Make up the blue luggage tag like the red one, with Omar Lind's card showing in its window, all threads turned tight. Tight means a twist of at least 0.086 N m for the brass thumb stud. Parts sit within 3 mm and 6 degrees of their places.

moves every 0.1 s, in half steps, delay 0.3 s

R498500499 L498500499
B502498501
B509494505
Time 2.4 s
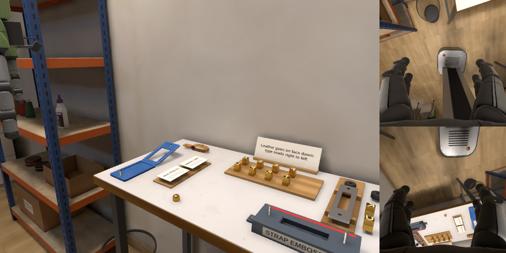C515 R429521335500600500442500582126t518426647i518574647m482574647r482426647e372486292 L384522408500600500558500418126t518574647i518426647m482426647r482574647e318485376

B518489510
B528483515
B536478519
R513504501 B544473523
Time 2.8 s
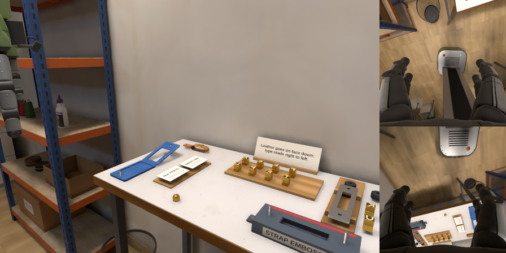C515 R430520336500600500441500581126t518426647i518574647m482574647r482426647e373486293 L384522408501600500559500419126t518574647i518426647m482426647r482574647e320485376

B549470526
B554467529
B557466530
B559465531
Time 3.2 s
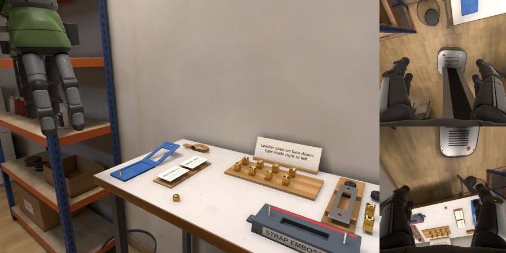C515 R449521344500600500437500577126t518426647i518574647m482574647r482426647e392486296 L399522413500600500563500423126t518574647i518426647m482426647r482574647e334485377

B559465531
B558465531
B555467530
B551470527
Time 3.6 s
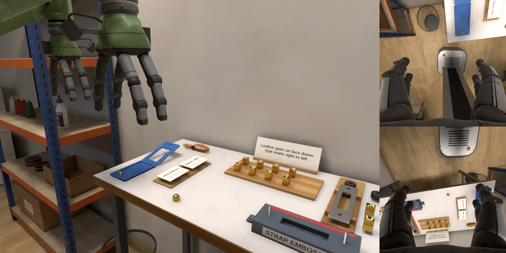C515 R475521357500600500430500572126t518426647i518574647m482574647r482426647e422486304 L419522421500600500570500429126t518574647i518426647m482426647r482574647e357485379

B545473524
B538476521
B530481517
B522486512
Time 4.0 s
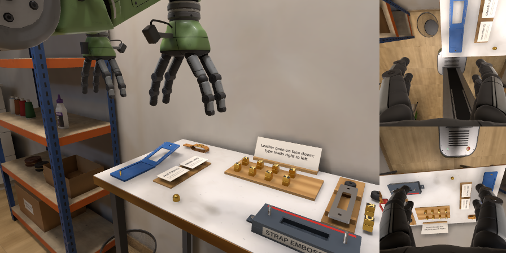C515 R500521371500600500424500565126t518426647i518574647m482574647r482426647e450486315 L438522431500600500576500435126t518574647i518426647m482426647r482574647e379485384

B513492506
hold
hold
hold
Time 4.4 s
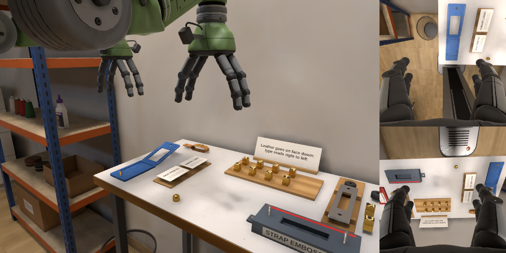C515 R511521379500600500422500562126t518426647i518574647m482574647r482426647e467486321 L447522436500600500578500438126t518574647i518426647m482426647r482574647e392485387

hold
hold
hold
hold
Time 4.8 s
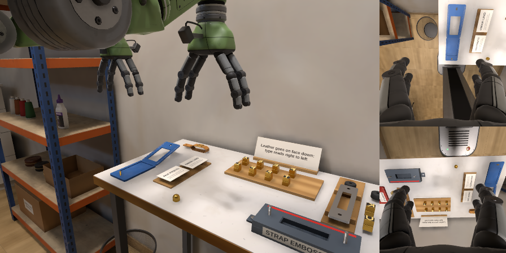C515 R510521380500600500421500562126t518426647i518574647m482574647r482426647e468486322 L446522436500600500579500438126t518574647i518426647m482426647r482574647e393485387

hold
hold
hold
hold
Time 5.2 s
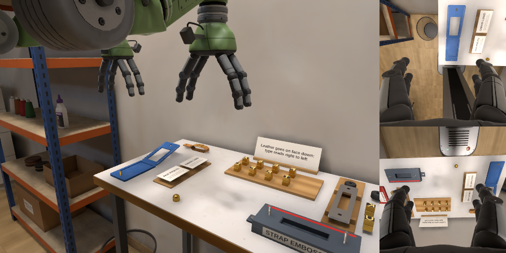C515 R511521380500600500421500562126t518426647i518574647m482574647r482426647e468486322 L447522436500600500579500438126t518574647i518426647m482426647r482574647e393485388

hold
hold
hold
hold
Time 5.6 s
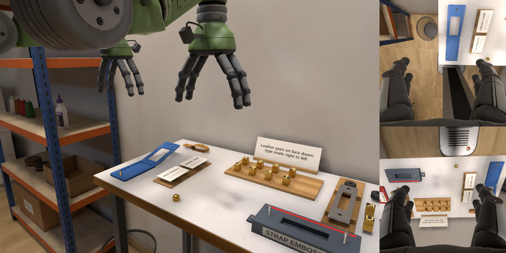C515 R511521380500600500421500562126t518426647i518574647m482574647r482426647e468486322 L447522436500600500579500438126t518574647i518426647m482426647r482574647e393485388

hold
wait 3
R498506513t500504500i500496500m500496500r500504500 L498500515500490500500t500495500i500505500m500505500r500495500
R494516529t500510500i500490500m500490500r500510500 L497504535500478500500t500490500i500510500m500510500r500490500
R490528549t500512500i500489500m500489500r500511500 L495506561500464500500t500488500i500512500m500512500r500488500
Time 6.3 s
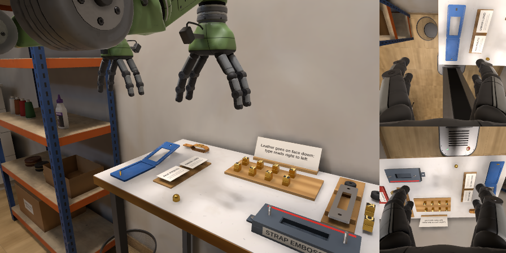C515 R511521380500600500421500562126t518426647i518574647m482574647r482426647e468486322 L447522436500600500579500438126t518574647i518426647m482426647r482574647e393485388

R487538566t500510500i500489500m500489500r500511500 L496508582500452500500t500490500i500511500m500511500r500489500
R486546583t500507500i500489500m500489500r500511500e527528548 L493510600500440500500t500493500i500511500m500511500r500489500
R485550591t500505500i500489500m500489500r500511500e526518552 L490512609503434500500t500495500i500511500m500511500r500489500e525508537
R482552594t500505500i500489500m500489500r500511500e514506530 L476512602503430500500t500495500i500511500m500511500r500489500e527504559
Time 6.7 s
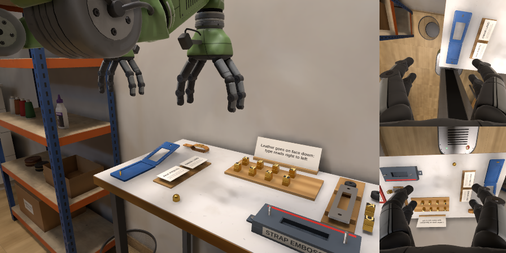C515 R510524385500600500421500562112t518436647i518564647m482564647r482436647e471489326 L446523443500600500587500450112t518564647i518436647m482436647r482564647e397486391

R480550594t500506500i500489499m500489499r500511499e509494525 L460510590501428499500t500494500i500511500m500511500r500489500e516504553
R480550594t500507499i500489494m500489494r500511494e506492524 L437510568501428499500t500493500i500511500m500511500r500489500e497504532
R481548592t500508500i500488489m500488489r500512489 L415510547503428500500t500492500i500510500m500510500r500490500e482500510
R484546584t500509497i500495493m500495493r500505493e512504546 L400512526503430500500t500491500i500505500m500505500r500495500e475506493
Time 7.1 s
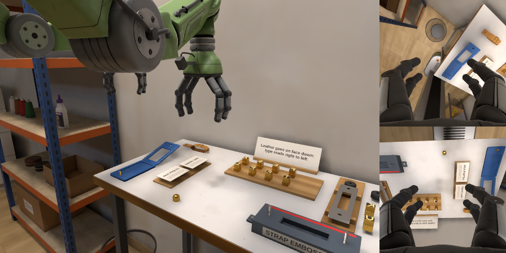C515 R507535404500600499421501562091t518444647i518551647m482551647r482449647e476492337 L444526465500600500600500495090t518555647i518449647m482449647r482551647e404487403

R489540572t500509494i500496493m500496493r500504493e507498532 L393512513501432501500t500491500i500503500m500503500r500497500e472512487
R490528552t500509491i500497495m500497495r500503495 L398508506501438501500t500502500i500502500m500502500r500498500
R494518535 L409508504501446501500t500494499i500515498m500515498r500485498e481504491
R499508517t500504494i500499498m500499498r500501498 L433506504501462501500t500498500i500501500m500501500r500499500
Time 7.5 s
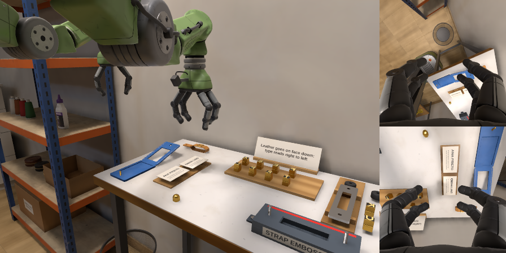C515 R503546423500600499421501562066t518454646i518537638m482537638r482463638e480491351 L428528476501600500589500546069t518546647i518461647m482461647r482539647e401488407

Rt500503495 L457504501500474503500t500495500i500497500m500497500r500503500
Rt500503500i500497499m500497499r500503499 L479500498t500498500
Rt500504501i500491497m500491497r500509497 L493498498500496500500
Rt500500499i500501500m500501500r500499500 L500498497500500500500
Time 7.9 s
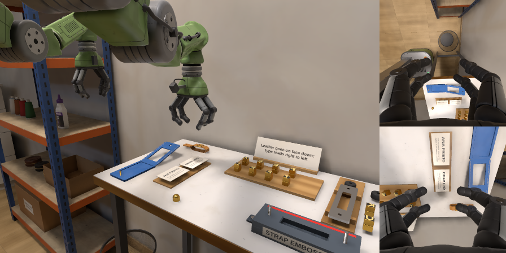C515 R502550432500600499421501562053t518464637i518533633m482533633r482467633e481490358 L409530478501600500565499576055t518540647i518469646m482469646r482531646e397489404

Rt500499497
hold
Re501552501
R499498496 L502498496
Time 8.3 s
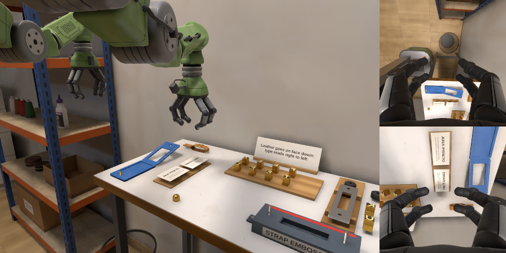C515 R502550432500600500421500562045t518468635i518529631m482529631r482471631e481490358 L406530478500600500560500580059t518538647i518463647m482463647r482537647e397489405

R500498494
hold
hold
L500498497
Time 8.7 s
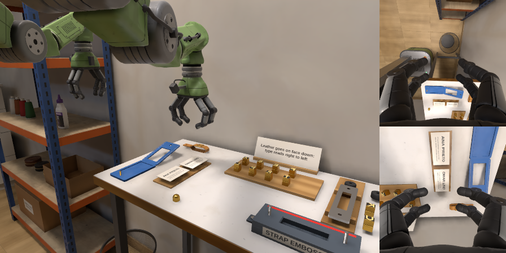C515 R502550432500600500421500562051t518466633i518534633m482534633r482466633e481490358 L406531478500600500560500580059t518538647i518463647m482463647r482538647e397489405

hold
R499502499 L500502497
R500514497e500516500 L500514497e500516500
R500530497e500532500 L500530497e500532500
R500544497e500544500 L500544497e500544500
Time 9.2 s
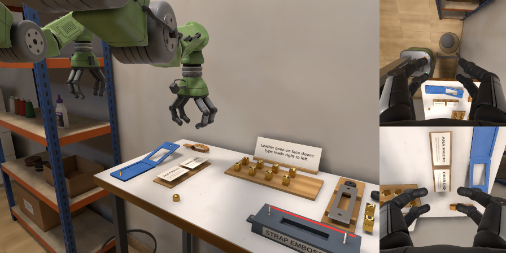C515 R502550432500600500421500562051t518466633i518534633m482534633r482466633e481490357 L406530478500600500560500580059t518538647i518463647m482463647r482538647e397489404

R500552500e500548500 L500552497e500550500
R499552499e500548500 L499552499e500550500
R500546497e500546500 L499544499e500546500
R500542497e500544500 L500540497e500544500
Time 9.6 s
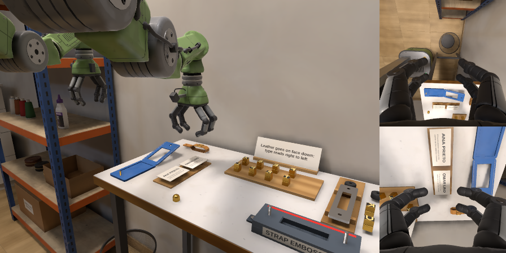C515 R502558432500600500421500562051t518466633i518534633m482534633r482466633e481496357 L406538478500600500560500580059t518538647i518463647m482463647r482538647e397495404

R500542497e500544500 L499542496e500546500
R500542497e500544500 L500542497e500544500
R500536497e500542500 L500534497e500538503
R500520497e500530500 L500518497e500526503
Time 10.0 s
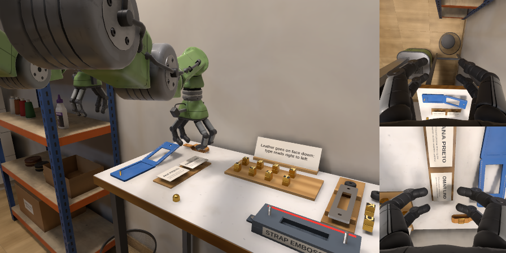C515 R502568432500600500421500562051t518466633i518534633m482534633r482466633e481506357 L406548478500600500560500580059t518538647i518463647m482463647r482538647e397505404

hold
hold
L500500497
hold
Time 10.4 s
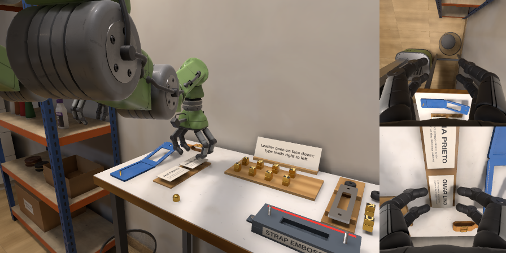C515 R502574432500600500421500562051t518466633i518534633m482534633r482466633e481514357 L406554478500600500560500580059t518538647i518463647m482463647r482538647e397513404

hold
R503512500
R506524500501498499500
R504530499
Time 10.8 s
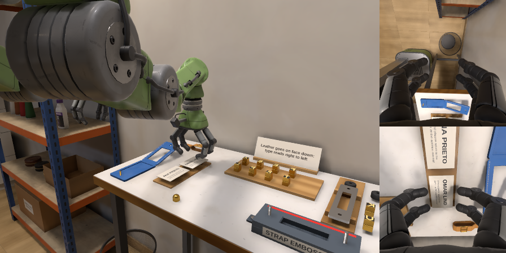C515 R502574431500600500421500562051t518466633i518534633m482534633r482466633e481514357 L406554478500600500560500580059t518538647i518463647m482463647r482538647e397513404

R501528499
R500522497
R500514497
hold
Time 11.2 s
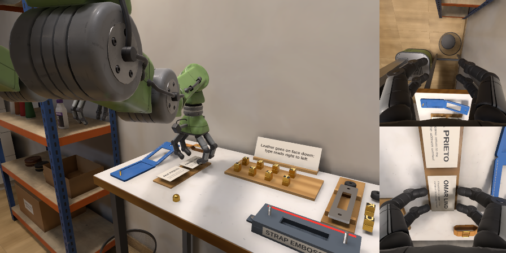C515 R502579432500600500421500561051t518466633i518534633m482534633r482466633e481516357 L406554478500600500560500580059t518538647i518463647m482463647r482538647e397513404

hold
hold
Rt500501499i500495498m500495498
hold
Ri500499500m500499500r500501500
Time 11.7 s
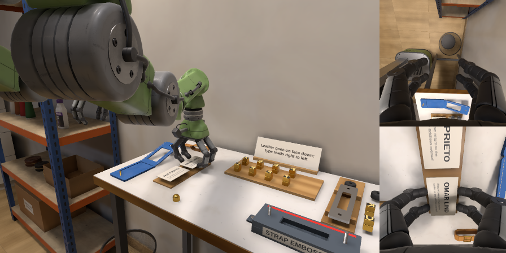C515 R503582432501600500421500561050t518466632i518532632m482532632r482466633e481517357 L406554478500600500560500580059t518538647i518463647m482463647r482538647e397513404

Rt500504499i500498500m500498500r500506499
Rt500505499i500496500m500496500r500508498
Ri500495499m500495499
R500502497
Ri500496499r500503500
Rt500504498i500495497m500495497r500505497
hold
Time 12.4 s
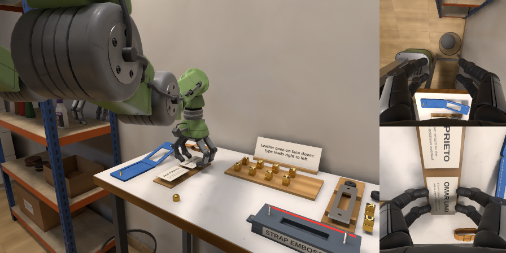C515 R503581432501600501421500561046t518469631i518531632m482531632r482470631e481517357 L406554478500600500560500580059t518538647i518463647m482463647r482538647e397513404

Ri500495498
hold
hold
R497488497
R490472498
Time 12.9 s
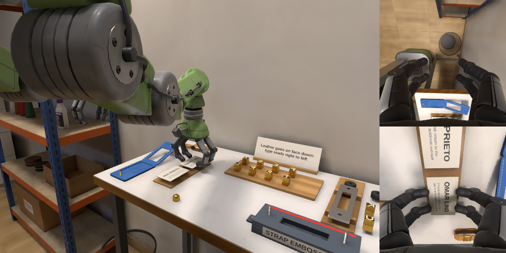C515 R503581432500600500421500561045t518469631i518531630m482531630r482470630e481517357 L406555478500600500560500580059t518538647i518463647m482463647r482538647e397513404

R468454497
R442448493
R411458491
R390472489
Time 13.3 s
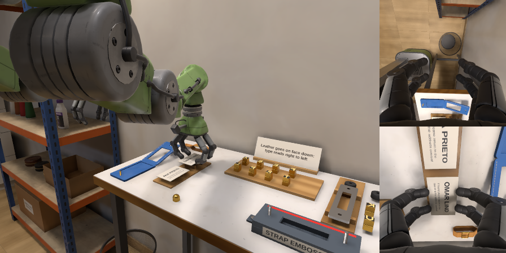C515 R502579432500600500421500561045t518469631i518531630m482531630r482470630e481516357 L406555478500600500560500580059t518538647i518463647m482463647r482538647e397513404

R382490488499502501500
R383504490
R393522489e475510493
R410532490e479512495
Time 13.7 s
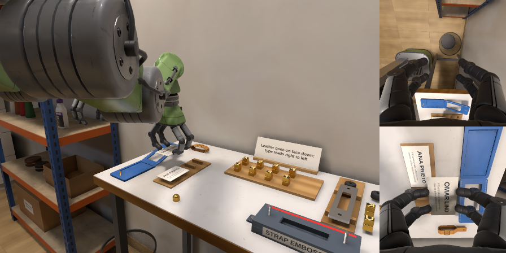C515 R482570430501600501421501561045t518469631i518531630m482531630r482470630e475515354 L406554478500600500560500580059t518538647i518463647m482463647r482538647e397513404

R437534493e486512496
R461528495
R483514496
R494504497
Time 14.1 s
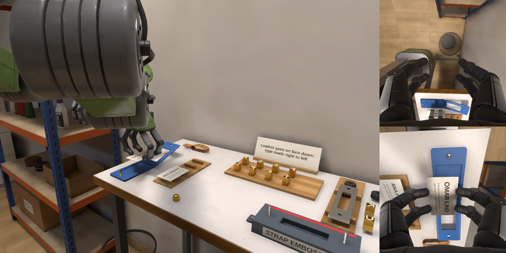C515 R461575428501600500421501562045t518469631i518531630m482531630r482470630e470517352 L406555478500600500560500580059t518538647i518463647m482463647r482538647e397514404

hold
hold
R502508496501498501500
R503518494
R503522494501498501500
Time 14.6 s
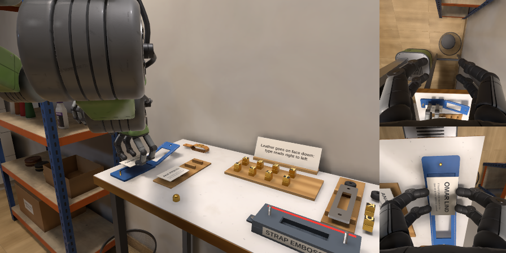C515 R457578428501600500421501562045t518469631i518531630m482531630r482470630e469518352 L406555478500600500560500580059t518538647i518463647m482463647r482538647e397514404

R500518497
R499512499
R500510497
hold
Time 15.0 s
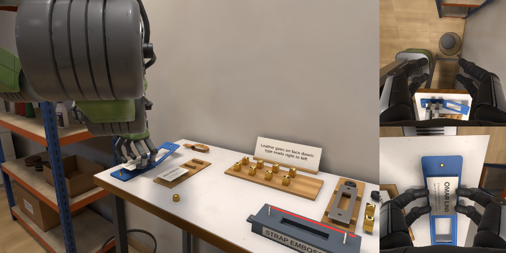C515 R457581428500600500421500561045t518469631i518531630m482531630r482470630e469520351 L406555478500600500560500580059t518538647i518463647m482463647r482538647e397514405

hold
hold
hold
Rt500503500i500495500m500496500r500504500
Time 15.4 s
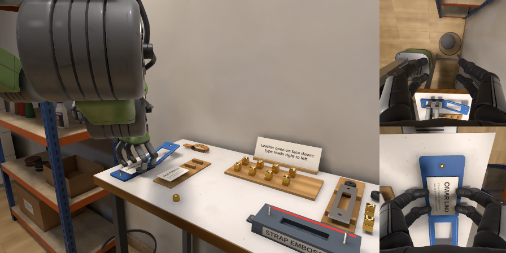C515 R457583428500600501421499561045t518469631i518531630m482531630r482470630e469521351 L406555478500600500560500580059t518538647i518463647m482463647r482538647e397514405

R501496499t500500503i500500503m500500503r500500503
R501494499t500495507i500505507m500505507r500495507
R500492497t500493506i500507507m500507507r500493507
R500492497t500494504i500506505m500506505r500494505
R500492497t500495502i500503502m500503502r500495503
R500486497t500495501
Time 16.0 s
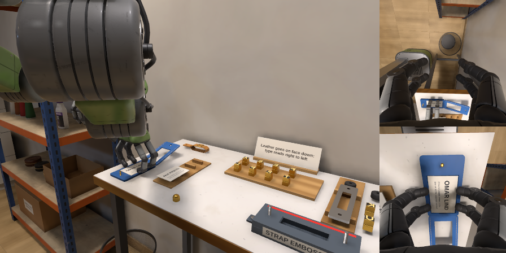C515 R457582428499600501421499561051t518467636i518534635m482534635r482467635e469520351 L406555478500600500560500580059t518538647i518463647m482463647r482538647e397514405

R500478497t500500499
R500470497r500500499
R500468497t500502500r500501499
R500472497
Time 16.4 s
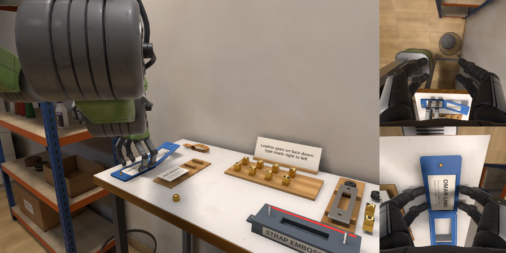C515 R457580428500600501421499561061t518461639i518538639m482538639r482462639e469520351 L406555478500600500560500580059t518538647i518463647m482463647r482538647e397514405

R499480499
R500488500
hold
hold
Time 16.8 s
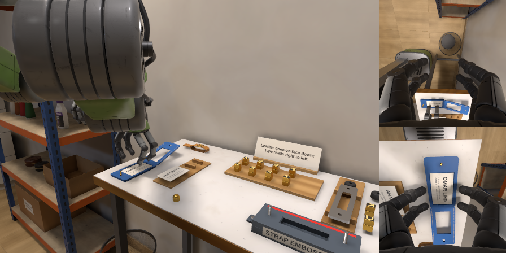C515 R457574428499600501421499561060t518462638i518538639m482538639r482462638e469518351 L406555478500600500560500580059t518538647i518463647m482463647r482538647e397514405

hold
Rt500504502i500499501m500498501r500501502
Rt500520508i500492508m500492508r500507508
Rt500540508i500483514m500483514r500513515
Rt500555499i500475514m500475514r500524514
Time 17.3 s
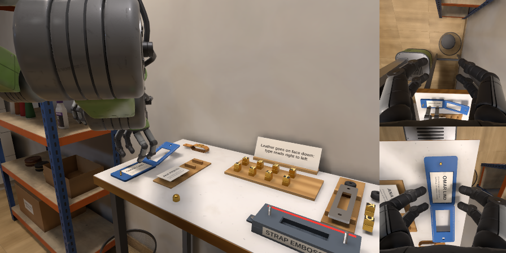C515 R457573428500600501421499561059t518462638i518538639m482538639r482462638e469517351 L406555478500600500560500580059t518538647i518463647m482463647r482538647e397514405

Rt500560482i500477508m500477508r500524508
Rt500538484i500486502m500486502
Rt500522487i500488500m500494500
Rt499509493i500490499m500498499r500505499
